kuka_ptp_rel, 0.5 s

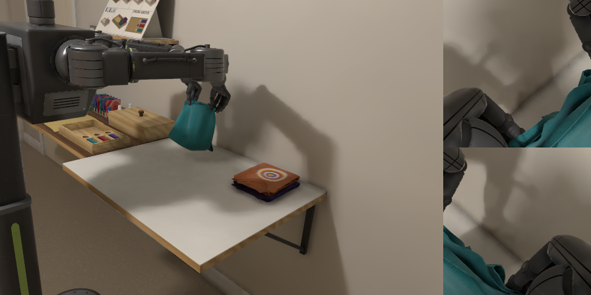R joints 91 23 -97 69 82 -61 47, 644 -70 1021, -24 13 -96, 97 10 -22, 0, tips 13 32 104, 18 43 106, 4 40 105, -10 39 103, -23 40 92. L joints 88 20 -92 67 79 -63 47, 645 53 1017, -24 -13 -96, -97 11 23, 2, tips 14 -26 105, 18 -41 105, 3 -40 105, -10 -39 103, -23 -40 92. Torso joints 780. Base. Camera -352 -1037 1385, 69 63 -35, 69 -72 7

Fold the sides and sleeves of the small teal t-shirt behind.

R: PTP_REL {A1 -2.07, A2 1.43, A3 -2.44, A4 4.30, A5 -23.77, A6 11.55, A7 14.65}
L: PTP_REL {A1 -2.19, A2 1.99, A3 -2.14, A4 4.65, A5 -21.99, A6 12.23, A7 13.15}
L: GRIP(0.1)
